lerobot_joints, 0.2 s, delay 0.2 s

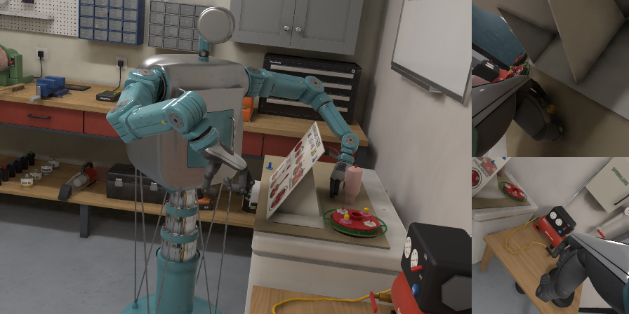R joints 82 43 -44 51 87 -87 -50, 601 -379 260, 0 0 -100, 61 79 0, 26, tips 16 18 107, 16 75 108, 6 44 74. L joints 77 81 -109 85 139 -44 -95, 370 446 8, 0 0 -100, -42 91 0, 19, tips 17 -23 106, 17 -70 107, 7 -43 74. Torso joints 355. Base. Camera 1337 -1129 682, -66 69 -29, 70 71 10
{"right_j1.pos": 81.9, "right_j2.pos": 43.5, "right_j3.pos": -43.8, "right_j4.pos": 50.7, "right_j5.pos": 87.0, "right_j6.pos": -87.5, "right_j7.pos": -50.0, "right_grip.pos": 27, "right_thumb_x.pos": 16.2, "right_thumb_y.pos": 18.5, "right_thumb_z.pos": 106.7, "right_index_x.pos": 16.2, "right_index_y.pos": 75.3, "right_index_z.pos": 107.9, "right_middle_x.pos": 6.5, "right_middle_y.pos": 43.8, "right_middle_z.pos": 73.8, "left_j1.pos": 76.8, "left_j2.pos": 81.3, "left_j3.pos": -109.2, "left_j4.pos": 85.1, "left_j5.pos": 139.4, "left_j6.pos": -44.5, "left_j7.pos": -95.0, "left_grip.pos": 19, "left_thumb_x.pos": 17.1, "left_thumb_y.pos": -23.3, "left_thumb_z.pos": 106.3, "left_index_x.pos": 16.9, "left_index_y.pos": -70.2, "left_index_z.pos": 107.5, "left_middle_x.pos": 6.6, "left_middle_y.pos": -43.4, "left_middle_z.pos": 74.1, "t1.pos": 355.1, "forward.pos": 0.0, "left.pos": 0.0, "turn_left.pos": 0.0}

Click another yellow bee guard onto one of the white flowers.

{"right_j1.pos": 81.9, "right_j2.pos": 43.5, "right_j3.pos": -43.8, "right_j4.pos": 50.8, "right_j5.pos": 87.0, "right_j6.pos": -87.5, "right_j7.pos": -50.0, "right_grip.pos": 27, "right_thumb_x.pos": 16.1, "right_thumb_y.pos": 18.6, "right_thumb_z.pos": 106.7, "right_index_x.pos": 15.9, "right_index_y.pos": 75.4, "right_index_z.pos": 107.9, "right_middle_x.pos": 6.5, "right_middle_y.pos": 43.8, "right_middle_z.pos": 73.9, "left_j1.pos": 76.8, "left_j2.pos": 81.4, "left_j3.pos": -109.2, "left_j4.pos": 85.1, "left_j5.pos": 139.4, "left_j6.pos": -44.5, "left_j7.pos": -94.9, "left_grip.pos": 11, "left_thumb_x.pos": 17.1, "left_thumb_y.pos": -28.3, "left_thumb_z.pos": 106.3, "left_index_x.pos": 17.2, "left_index_y.pos": -62.6, "left_index_z.pos": 107.6, "left_middle_x.pos": 6.6, "left_middle_y.pos": -43.3, "left_middle_z.pos": 73.6, "t1.pos": 355.0, "forward.pos": 0.0, "left.pos": 0.0, "turn_left.pos": 0.0}
